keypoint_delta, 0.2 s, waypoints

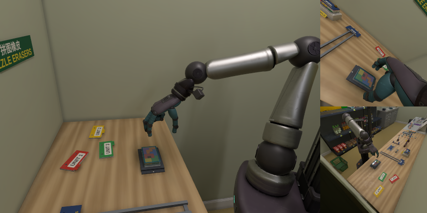R 21 372 623, 0 100 0, -98 0 -21, 76, tips 15 1 124, 24 92 126, 7 92 126, -10 40 66, -21 39 59. Base. Camera 512, 2 41 91, 100 -4 0

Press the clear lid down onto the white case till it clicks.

done
